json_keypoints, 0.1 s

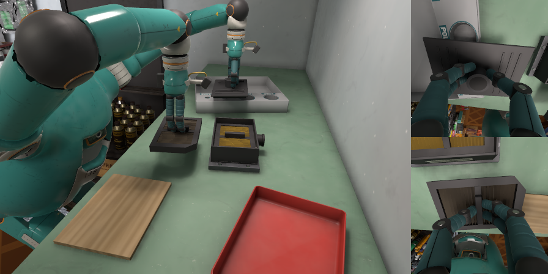R 416 -42 100, 1 0 -100, 8 -100 0, 6, tips 0 -12 145, 12 11 146, -12 11 146. L 527 304 119, 1 0 -100, 9 -100 0, 24, tips 0 21 145, 12 -15 146, -12 -25 147. Base. Camera 587 -649 402, -14 87 -47, 99 17 1
{"right": {"points": [415.1, -41.5, 220.3, 414.7, -28.8, 100.3, 416.9, -54.8, 100.3], "thumb": [0.0, -12.5, 144.7], "index": [11.5, 10.5, 146.2], "middle": [-11.5, 10.9, 145.9]}, "left": {"points": [526.8, 304.0, 238.9, 529.4, 281.9, 119.0, 525.6, 325.4, 118.9], "thumb": [0.0, 20.6, 145.0], "index": [11.5, -14.9, 145.6], "middle": [-11.5, -25.4, 146.5]}, "base": [0.0, 0.0, 0.000]}

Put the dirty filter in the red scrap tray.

{"right": {"points": [436.6, -75.7, 237.3, 436.3, -65.9, 117.3, 438.0, -85.8, 117.3], "thumb": [0.0, 9.6, 133.1], "index": [11.5, -7.5, 138.4], "middle": [-11.5, -6.4, 138.2]}, "left": {"points": [532.7, 267.6, 238.9, 533.7, 253.7, 118.9, 531.2, 281.9, 119.0], "thumb": [0.0, 6.5, 139.9], "index": [11.5, -15.5, 145.7], "middle": [-11.5, -0.9, 136.8]}, "base": [-0.1, 0.0, 0.000]}
